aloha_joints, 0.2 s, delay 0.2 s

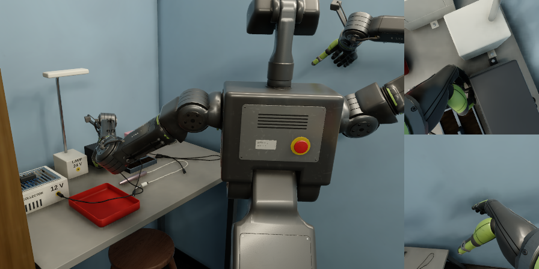R joints 28 131 31 141 -75 65 -49, 324 -206 497, 60 44 -67, 64 -77 7, 96, tips 15 -12 123, 21 106 124, 4 106 125, -13 107 122, -28 104 102. L joints 16 52 5 71 41 -86 137, 458 617 26, 68 -11 -73, 62 -45 64, 0, tips 15 -37 106, 18 -56 110, 7 -45 62, -10 -43 56, -22 -42 51. Torso joints 426. Base. Camera -836 171 624, 94 3 -33, 4 -100 2
[0.284, 0.915, 0.093, 1.242, 0.707, -1.496, 2.393, 0.00, 0.015, -0.037, 0.106, 0.018, -0.056, 0.110, 0.007, -0.045, 0.062, -0.010, -0.043, 0.056, -0.022, -0.042, 0.051, 0.493, 2.288, 0.548, 2.457, -1.311, 1.137, -0.847, 1.00, 0.015, -0.012, 0.123, 0.021, 0.106, 0.124, 0.004, 0.106, 0.125, -0.013, 0.107, 0.122, -0.028, 0.104, 0.102, 0.426, 0.000, 0.000, 0.000]

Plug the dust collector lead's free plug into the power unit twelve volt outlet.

[0.279, 0.916, 0.095, 1.246, 0.710, -1.498, 2.393, 0.00, 0.020, -0.055, 0.093, 0.024, -0.030, 0.091, 0.007, -0.045, 0.062, -0.010, -0.044, 0.054, -0.022, -0.042, 0.051, 0.495, 2.286, 0.546, 2.458, -1.312, 1.138, -0.848, 1.00, 0.015, -0.012, 0.123, 0.021, 0.106, 0.124, 0.004, 0.103, 0.125, -0.013, 0.107, 0.122, -0.028, 0.104, 0.102, 0.426, 0.000, 0.000, 0.000]
